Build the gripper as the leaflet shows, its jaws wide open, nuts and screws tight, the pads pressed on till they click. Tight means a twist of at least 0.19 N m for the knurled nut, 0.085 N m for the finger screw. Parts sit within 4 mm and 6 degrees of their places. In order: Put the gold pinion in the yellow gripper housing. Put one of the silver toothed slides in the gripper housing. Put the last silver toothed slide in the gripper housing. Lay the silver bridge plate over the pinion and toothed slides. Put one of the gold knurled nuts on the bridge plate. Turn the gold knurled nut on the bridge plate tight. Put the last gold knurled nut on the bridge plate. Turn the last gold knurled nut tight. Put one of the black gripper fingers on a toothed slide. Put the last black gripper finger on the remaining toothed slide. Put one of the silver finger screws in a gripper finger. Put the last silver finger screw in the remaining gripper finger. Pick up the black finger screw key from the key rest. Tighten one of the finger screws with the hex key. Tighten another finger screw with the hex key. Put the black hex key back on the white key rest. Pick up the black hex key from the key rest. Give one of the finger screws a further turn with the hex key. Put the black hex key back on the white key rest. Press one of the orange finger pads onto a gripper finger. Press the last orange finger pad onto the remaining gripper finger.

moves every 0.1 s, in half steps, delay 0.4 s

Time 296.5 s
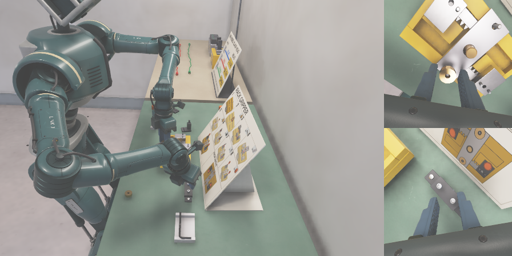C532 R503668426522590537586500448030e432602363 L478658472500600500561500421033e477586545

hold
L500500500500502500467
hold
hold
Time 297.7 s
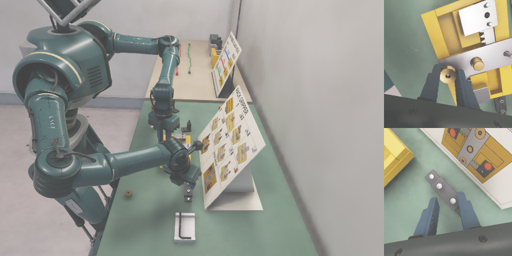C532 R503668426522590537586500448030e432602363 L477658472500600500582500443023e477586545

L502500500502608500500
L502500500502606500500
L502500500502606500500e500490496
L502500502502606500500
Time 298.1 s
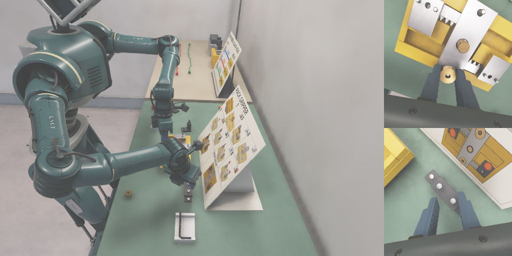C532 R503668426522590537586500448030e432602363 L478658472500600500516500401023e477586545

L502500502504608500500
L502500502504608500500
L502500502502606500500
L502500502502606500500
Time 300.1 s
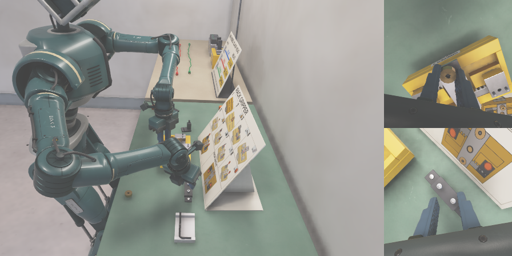C532 R503668426522590537586500448030e432602363 L477659472500600499571501571023e477585545

hold
L502500500500500500514
L502500500500500500510
hold
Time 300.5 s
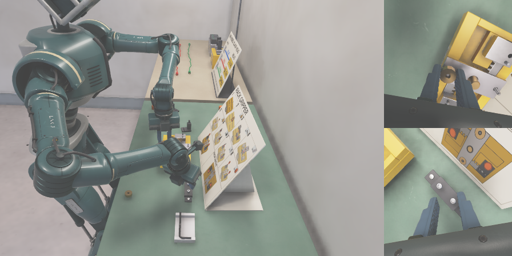C532 R503668426522590537586500448030e432602363 L477659472500600500598500521023e477584544

hold
L498500500500492498500
L500500500500458498500
L500500500500420500500
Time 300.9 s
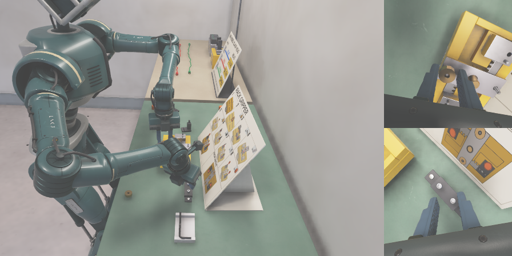C532 R503668426522590537586500448030e432602363 L478659472500600500598500520033e477584544

L500500500498402500500e502498498
L500500500498400498500
L500500500500400498500
L498500500498400500500
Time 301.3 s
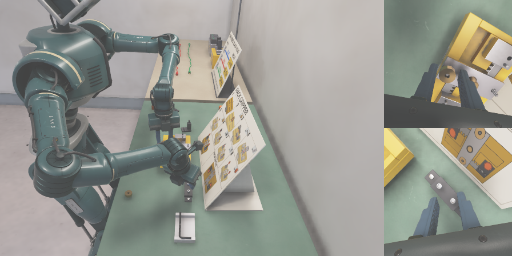C532 R503668426522590537586500448030e432602363 L478659472500600500594500533033e477584544

L500500500498400498500
L500500500498400498500
L500500500498400500500e502496498
L500500500498398500500
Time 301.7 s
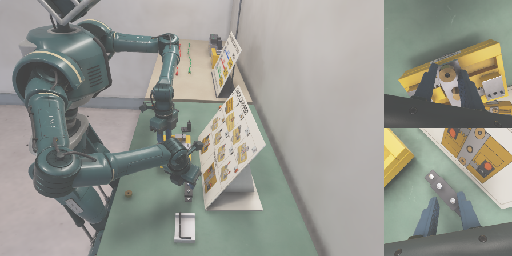C532 R503668426522590537586500448030e432602363 L478659472500600500546500589033e477584544

L500500500500398498500
L500500500500400498500
L500500500498400498500
L500500500498400498500
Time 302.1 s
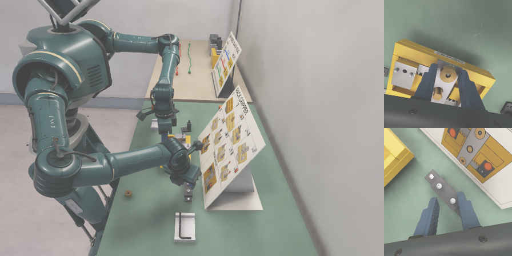C532 R503668426522590537586500448030e432602363 L478659472500600500471500596033e477584544

L500500500498400498500
L500500500498400498500
L500500500498400500500
L500500500498400500500e502494498
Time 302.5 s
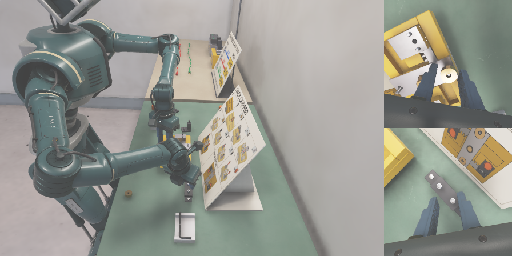C532 R503668426522590537586500448030e432602363 L478659472500600500413500548033e477585544

L500500500500400498500
L498500500500400498500
L500500500498400498500
L500500500498400498500
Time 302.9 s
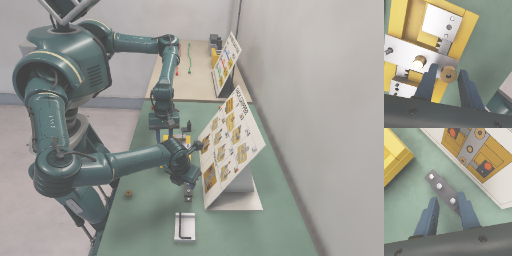C532 R503668426522590537586500448030e432602363 L478659472500600500403500474033e477586545

L500500500498400498500
L500500500500400500500
L500500500500400500500
L500500500498400498500
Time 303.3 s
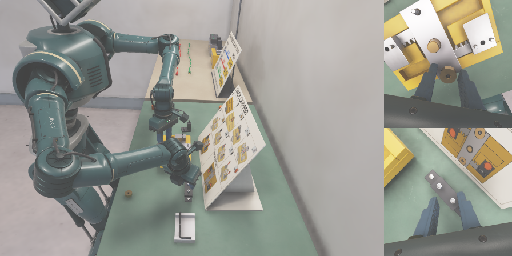C532 R503668426522590537586500448030e432602363 L478659472500600500448500414033e477585544

L500500500498400498500
L500500500498400498500
L500500500500398498500
L500500500500406500500e500498498
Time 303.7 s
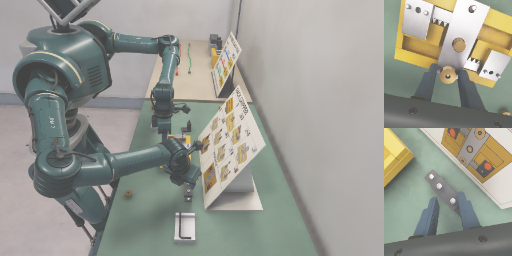C532 R503668426522590537586500448030e432602363 L478659472500600500531500405033e477586545

L500500500498442500500
hold
L500500500500498500500
L500500500500500500467
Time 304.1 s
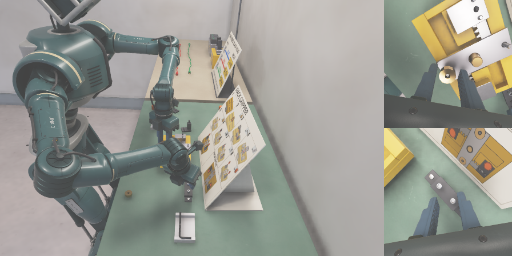C532 R503668426522590537586500448030e432602363 L478659472500600500584500445033e477587545

hold
hold
hold
L502500500500508500500
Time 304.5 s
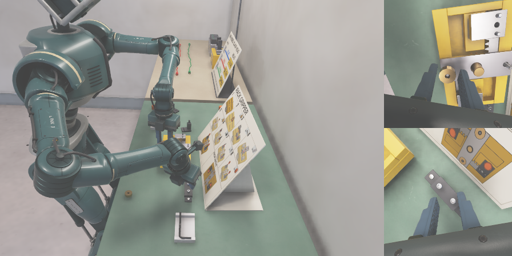C532 R503668426522590537586500448030e432602363 L478659472500600500595500469033e477586545

L502500500502544500500
L502500500502580500500
L502500500502596502500
L500500500502600502500
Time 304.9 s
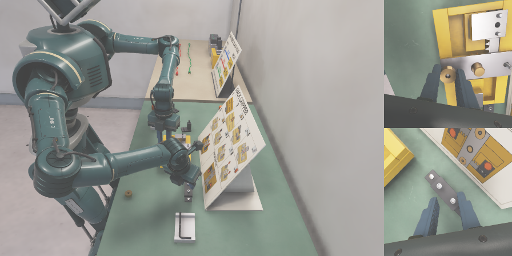C532 R503668426522590537586500448030e432602363 L477659472500600500595500469023e477586545

L500500500502600502500
L500500500502600502500
L500500500502602502500
L500500500502602500500
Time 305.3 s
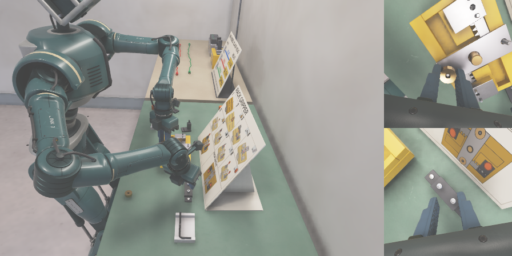C532 R503668426522590537586500448030e432602363 L478659472500600500568500426023e477586545

L500500500504600500500
L500500502504600502500
L500500502504600502500
L500500502502600500500
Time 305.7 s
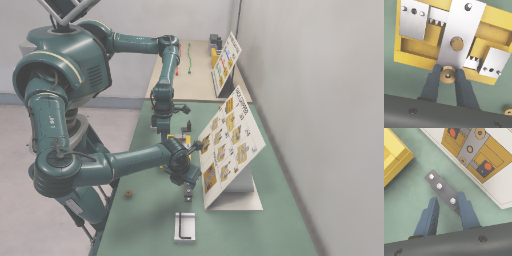C532 R503668426522590537586500448030e432602363 L478659472500600499487499401023e477586545

L502500502502600500500
L502500502502600500500
L502500502502600500500
L502500502502602500500
